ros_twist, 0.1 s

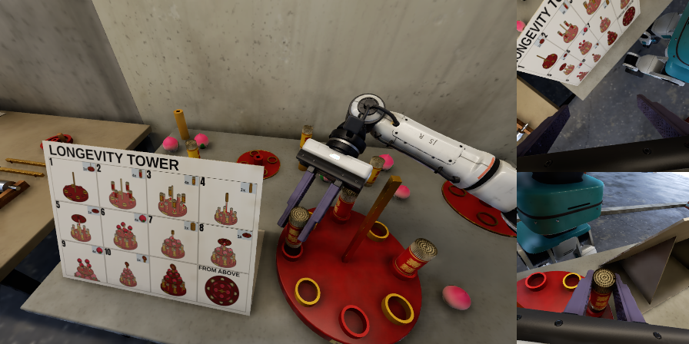R 354 -118 142, -50 63 -59, 78 63 1, 35. L 300 309 333, 0 0 -100, -87 -50 0, 128. Base. Head -10 43. Camera 151 -14 492, 72 -13 -69, -18 -98 0

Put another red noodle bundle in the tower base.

right_twist: {linear: {x: -0.002, y: 0.002, z: -0.007}, angular: {x: 0.00, y: 0.00, z: 0.00}}
right_gripper: {position: 0.000}
left_twist: {linear: {x: 0.000, y: 0.000, z: 0.000}, angular: {x: 0.00, y: 0.00, z: 0.00}}
left_gripper: {position: 0.128}
cmd_vel: {linear: {x: 0.000, y: 0.000}, angular: {z: 0.00}}
head: {pan: 0.00, tilt: 0.00}
